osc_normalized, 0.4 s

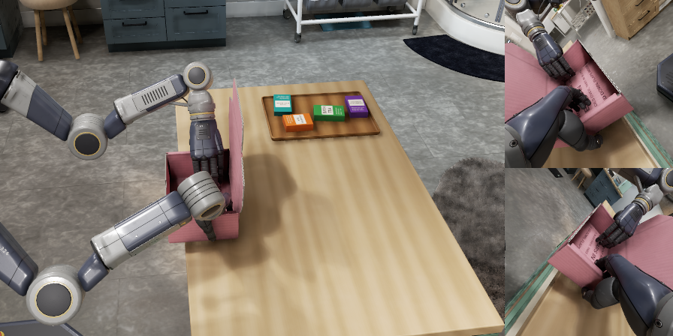R 579 -106 878, 17 0 -98, 2 100 0, 19, tips 16 39 122, 21 73 125, 4 73 124, -12 71 121, -27 72 109. L 573 100 879, 5 3 -100, 3 100 3, 65, tips 16 -7 124, 21 -87 125, 4 -87 126, -12 -87 121, -26 -86 110. Base. Camera 524 -1054 1783, 12 79 -61, 99 -14 1

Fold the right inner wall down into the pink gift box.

[0.000, 0.000, 0.000, 0.000, 0.000, 0.000, 1.00, 0.000, 0.027, -0.012, 0.001, -0.019, -0.005, 0.000, -0.020, -0.001, -0.003, -0.025, -0.001, 0.000, -0.008, 0.000, 0.001, -0.002, 0.000, 0.000, 0.000, 0.000, -0.41, 0.000, 0.000, 0.000, 0.000, 0.000, 0.000, 0.000, 0.000, 0.000, 0.000, 0.000, 0.000, 0.002, 0.006, 0.003, 0.000, 0.000, 0.000]
